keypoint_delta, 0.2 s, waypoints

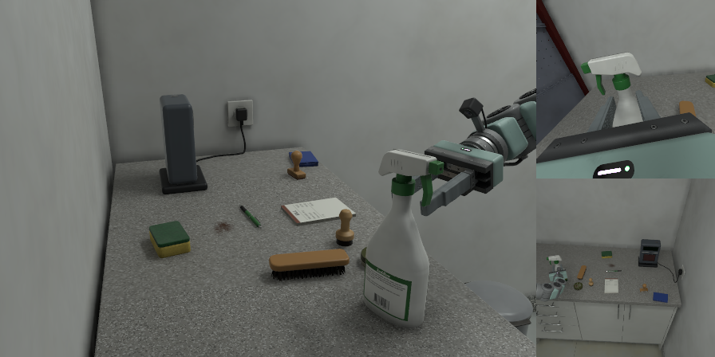R 215 283 668, -79 26 -55, -57 0 82, 43. Base. Camera 471, -1 34 94, 100 1 0

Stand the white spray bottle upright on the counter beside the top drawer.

R532488523502500499501500498 B500500500
